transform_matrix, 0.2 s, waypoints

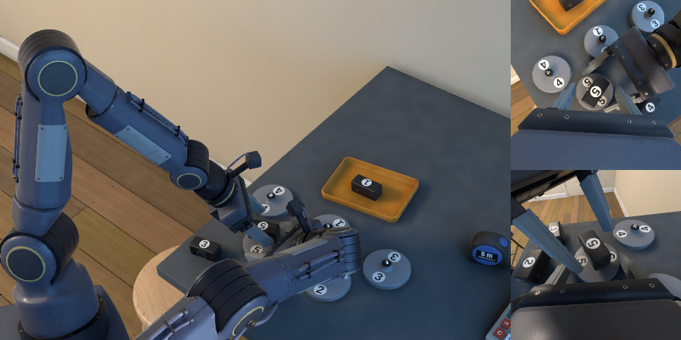R 463 258 887, -49 70 -52, 82 57 0, 89. L 455 266 932, 49 -1 -87, -2 -100 0, 74. Camera 357 -824 2162, 7 71 -70, 97 -20 -11
right matrix: -0.298 0.820 -0.489 0.463 0.429 0.573 0.698 0.258 0.853 -0.002 -0.522 0.887; gripper: 0.089
left matrix: 0.870 -0.016 0.494 0.455 -0.012 -1.000 -0.011 0.266 0.494 0.004 -0.870 0.932; gripper: 0.074

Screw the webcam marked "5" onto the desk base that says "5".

right matrix: -0.300 0.819 -0.488 0.462 0.427 0.573 0.699 0.258 0.853 0.001 -0.522 0.887; gripper: 0.073
left matrix: 0.859 0.136 0.494 0.455 0.117 -0.991 0.069 0.266 0.499 -0.002 -0.867 0.931
